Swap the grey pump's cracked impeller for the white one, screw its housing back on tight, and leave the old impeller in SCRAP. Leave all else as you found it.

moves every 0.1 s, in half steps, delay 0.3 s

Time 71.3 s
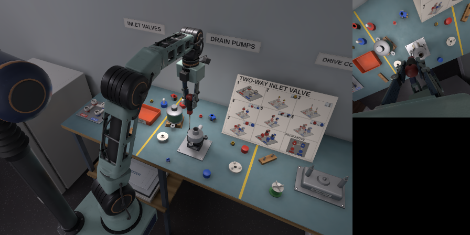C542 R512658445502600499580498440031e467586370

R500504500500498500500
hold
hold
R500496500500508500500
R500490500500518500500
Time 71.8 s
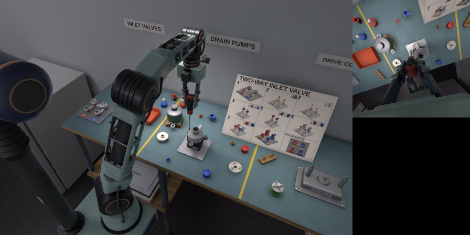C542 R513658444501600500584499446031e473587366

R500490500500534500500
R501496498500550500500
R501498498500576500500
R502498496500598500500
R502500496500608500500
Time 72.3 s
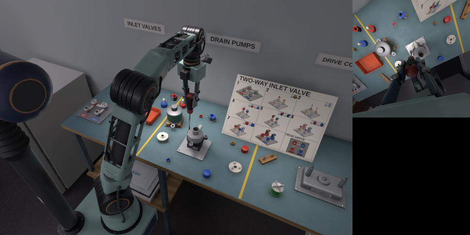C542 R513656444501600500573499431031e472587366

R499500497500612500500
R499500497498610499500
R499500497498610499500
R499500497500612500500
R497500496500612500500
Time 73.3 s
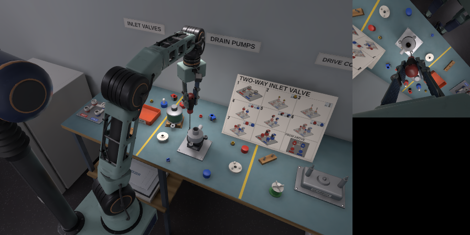C542 R512656443500600500409500459031e467585368

R497500501500612500500
R499498502500610500500
R499498502500612500500
R498500504500610500500
R498500504500610500500
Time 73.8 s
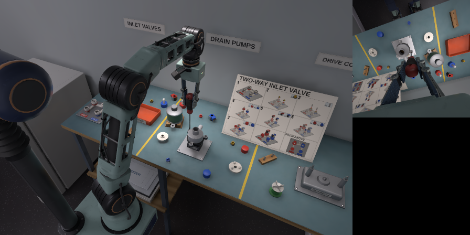C542 R512656443500600500419500558031e466585368

R498500504500610500500
R501500503500610500500
R501498503501610498500
R501498503501612498500
R501500503500612500500
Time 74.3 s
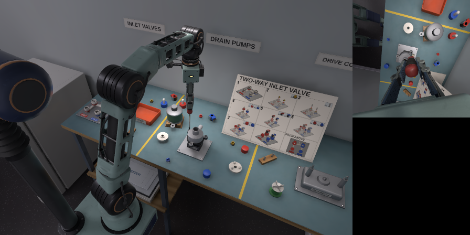C542 R511656444500600500508500600031e464585370

R504500502500610500500
R504500500500610500500
R502500501500610500500
R503500499500612500500
R503500499500604500500
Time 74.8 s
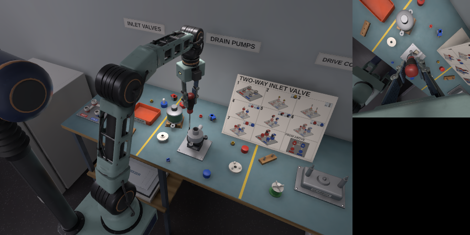C542 R512656445501600500590499544031e463585371

R502498501500572500500
R502500501500538500500
R500502500498522499500
R501502498498518499500e488502512
R501502498499518502500e473502523
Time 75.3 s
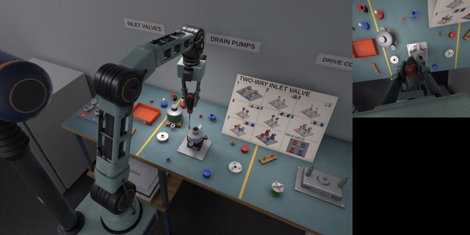C542 R513656445501600500592499461031e462585372

R500500500500518500500e465504527
hold
R500502500
R503508499
R501512498500496500500
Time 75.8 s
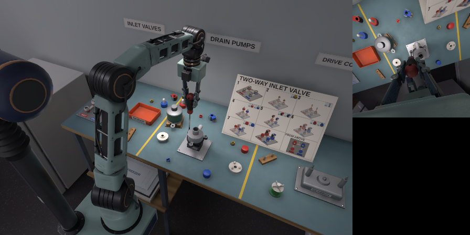C542 R513657445501600500584499446031e457586376

R500506500500476500500
R500506500500452500500
R499506502500426500500
R497506501500404500500
R498506499500396500500
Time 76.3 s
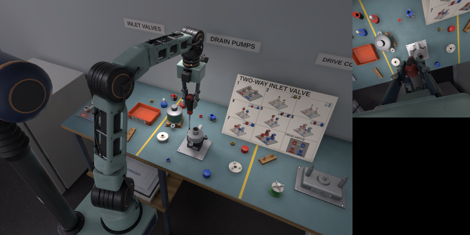C542 R512658444501600500590499457031e456586377

R498506499500392500500
R498506499500394500500
R498506499498394499500
R499506497498394499500
R499506497500392500500
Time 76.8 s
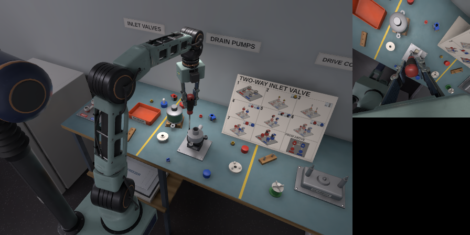C542 R512657444501600501590499543031e457585375

R500506496500394500500
R501506498498394499500
R501506498498392499500
R502506496498392499500
R502506496500392500500
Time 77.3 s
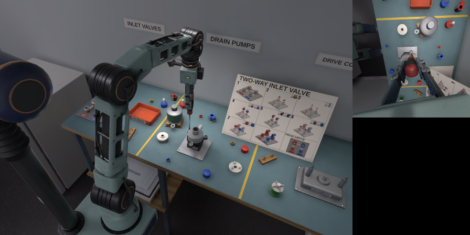C542 R511657444500600501515499599031e459585373

R504506497498392499500
R504506497498392499500
R504506497500394500500
R505506498500394500500
R504506500499394497500
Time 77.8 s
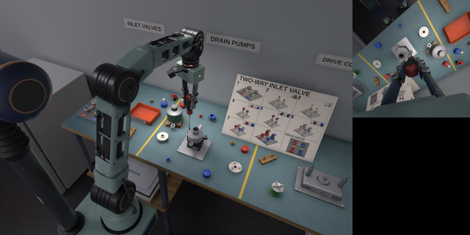C542 R511657443500600500426500567031e460585372

R504506500499394497500
R504506500500392500500
R506506501500394500500
R504506502501394498500
R503506504501392498500
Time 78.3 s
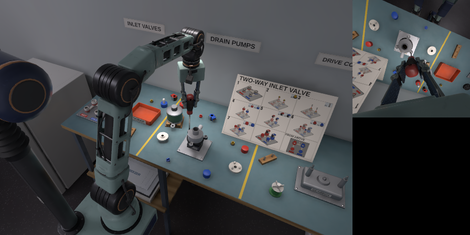C542 R512657443500600500403500475031e461585372

R503506504500398500500
R503506504500418500500
R502506501500440500500
R502506501500468500500
R502506501500488500500
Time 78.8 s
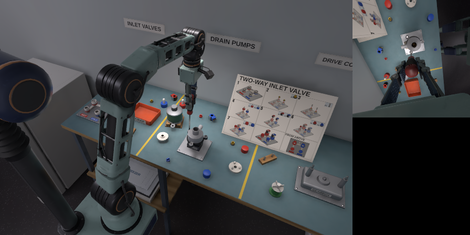C542 R513657443500600499463499407031e463585371

hold
hold
R500494500
R500480500500504500500
R500472500500522500500
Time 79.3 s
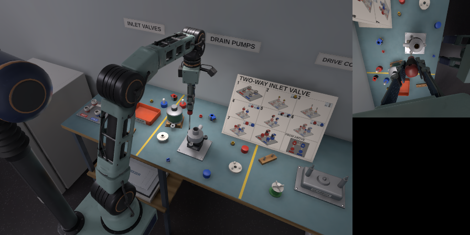C542 R513657443500600499483499402031e464585371

R501474498500546500500
R505480498500574500500
R509484495500596500500
R515486496500604500500
R523490493500608500500
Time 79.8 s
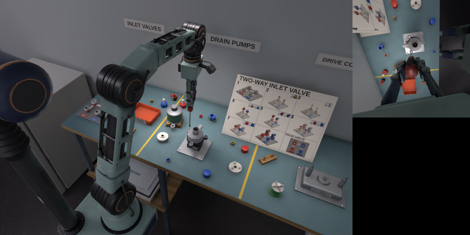C542 R513652443500600500459500409031e463585371

R531496491500606500500
R536498486500608500500
R537498482500608500500
R536500480500608500500
R533500478498608499500
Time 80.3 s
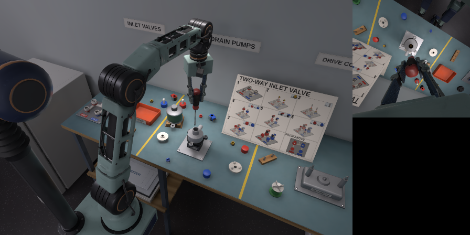C542 R519650441500600500401500483031e464586373

R530500479498608499500
R522500482501606498500
R516502485501608498500
R509508491500610500500
R504518500500606500500
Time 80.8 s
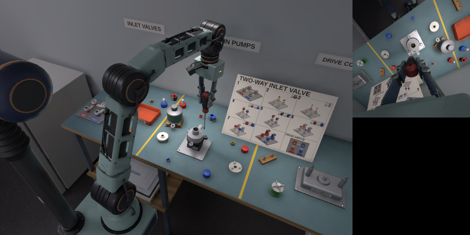C542 R528650436500600500433500574031e466587374

R501522503500608500500
R501522503500604500500
R502522501500586500500
R501518503500562500500
R500510500500534500500
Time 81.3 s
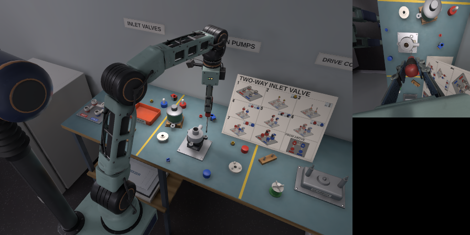C542 R530653435500600500527499596031e465587375

hold
R500500500500502500500
hold
hold
R498500499
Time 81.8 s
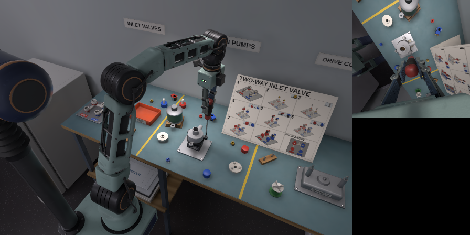C542 R530657435500600500562499579031e464587376

R498502499
R498504499
R500506500
R501508498
R501510498500496500500
R500508500500478500500
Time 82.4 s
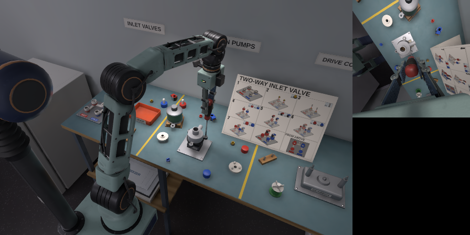C542 R530658435500600500562499579031e464587376

R498506499500454500500
R499506497500422500500
R499504497500400500500
R501504498499390502500
R501504498499388502500
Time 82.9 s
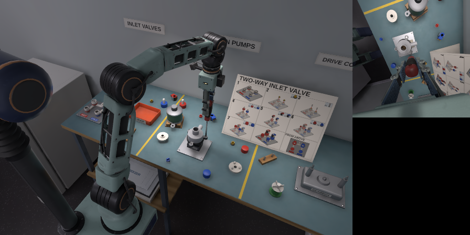C542 R530659434501600501541499591031e464587376

R502504496500388500500
R502504496500388500500
R503504499500388500500
R503504499498388499500
R503504499500388500500
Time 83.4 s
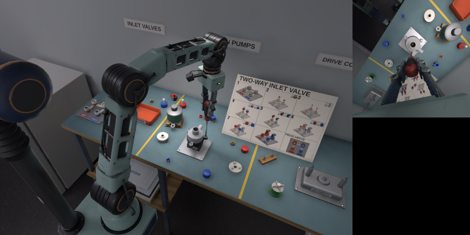C542 R530659434500600501444499583031e466587374

R504504500500388500500
R504504500500386500500
R504504502500388500500
R504504502500388500500
R504504502500388500500
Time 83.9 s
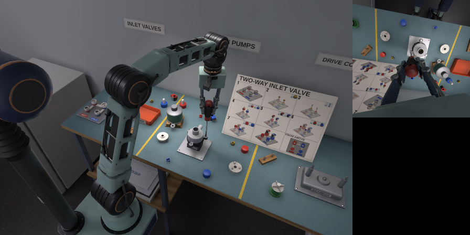C542 R530659433500600499400500494031e468587373

R504504502501388498500
R501504503500388500500e498498499
R503504504500390500500
R500504504500386500500
R501504503500386500500
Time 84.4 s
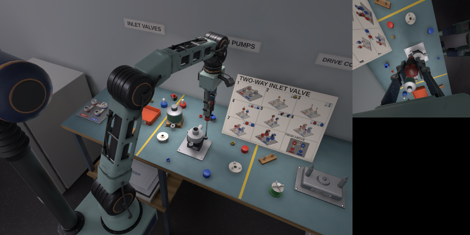C542 R531659434501600499454500411031e470587371

R501504503502392501500
R501504503500420500500
R499504502500452500500
R499506502500468500500e510502489
R500504500500474500500e521502479
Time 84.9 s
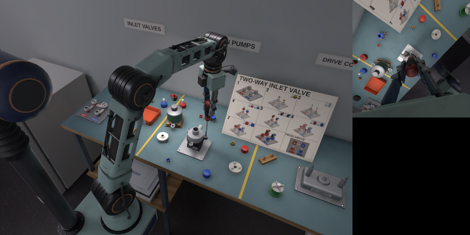C542 R531658434501600500549499413031e470587371

R502504501502484501500
hold
hold
R499496502500508500500
R500490500500518500500
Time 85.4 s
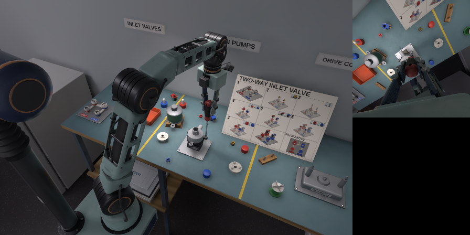C542 R531659434501600500568499427031e473587368

R500488500500534500500
R501494498500552500500
R501500498500576500500
R501500498500598500500
R499500497500608500500
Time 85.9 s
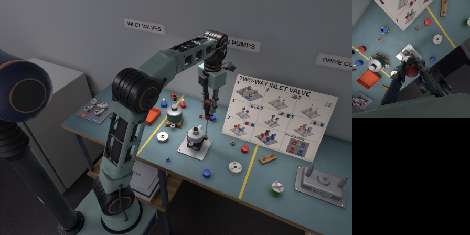C542 R531657435501600500553499415031e473587368

R499500497500610500500
R500500496500612500500
R499498497500612500500
R496498498500610500500
R496500498500610500500
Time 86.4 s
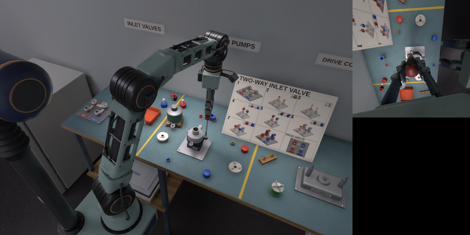C542 R531657434501600500463500407031e472587369

R496500498500612500500
R498500499499608502500
R497500501499610502500
R497500501500612500500
R497500501500612500500
